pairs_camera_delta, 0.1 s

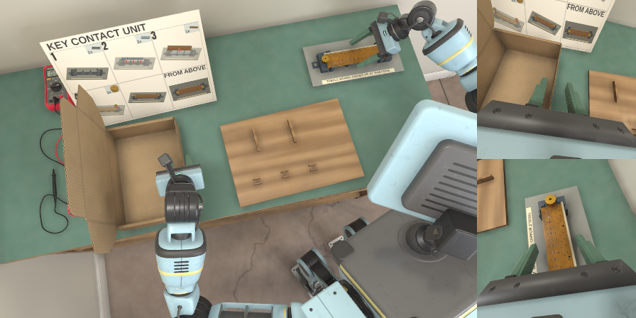R 392 -348 1124, -64 30 71, -20 -95 22, 75. L -160 6 929, -17 -47 86, 98 -18 9, 36. Base. Camera 1049, 1 -24 -97

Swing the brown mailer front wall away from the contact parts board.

R: position x=+7 y=+2 z=-36 | L: position x=+15 y=+2 z=-15 rotation rx=+0.1 ry=+0.0 rz=+0.0 | base forward=+0 left=+0 turn_left=+0.0
